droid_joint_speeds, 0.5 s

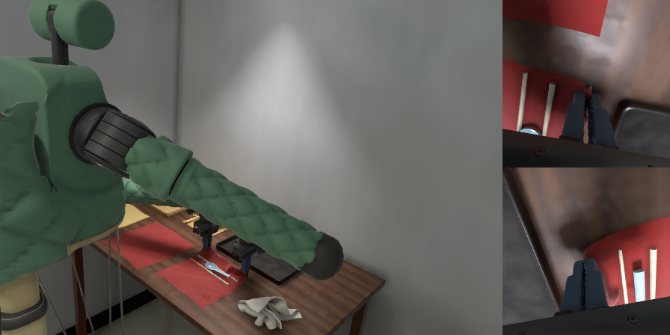R joints 53 50 -88 112 55 -73 -24, 611 -215 36, 4 0 -100, -100 -1 -4, 2. L joints 33 25 -64 105 38 -96 -25, 612 -2 36, 4 0 -100, 100 1 4, 7. Torso joints 856. Base. Camera -443 -1088 957, 71 60 -35, 67 -74 9

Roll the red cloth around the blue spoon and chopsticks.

[-0.04, 0.10, -0.05, 0.24, -0.44, 0.07, 0.25, 0.97, -0.04, 0.07, -0.09, 0.23, -0.35, 0.07, 0.14, 0.95, -0.001, 0.000, 0.000, 0.000]
